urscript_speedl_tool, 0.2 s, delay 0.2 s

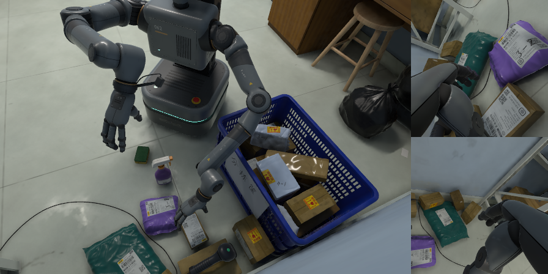R -205 620 421, 0 100 0, -38 0 -93, 96, tips 17 -13 122, 29 106 124, 6 107 125, -18 107 121. L -5 1051 283, 13 94 -31, 93 0 38, 96, tips 17 19 119, 30 -112 120, 6 -113 121, -19 -113 117. Camera 1186, 4 83 55, 100 -5 0

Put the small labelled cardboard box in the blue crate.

speedl(in_tool([0.001, 0.001, 0.034, 0.00, 0.00, 0.00]), a=5) # right
rq_move(0) # right
set_thumb([0.000, 0.000, 0.000]) # right
set_index([0.000, 0.000, 0.000]) # right
set_middle([0.000, 0.000, 0.000]) # right
set_ring([0.000, 0.000, 0.000]) # right
speedl(in_tool([0.010, 0.000, 0.032, 0.00, 0.00, 0.00]), a=5) # left
rq_move(0) # left
set_thumb([0.000, 0.000, 0.000]) # left
set_index([0.000, 0.000, 0.000]) # left
set_middle([0.000, 0.000, 0.000]) # left
set_ring([0.000, 0.000, 0.000]) # left
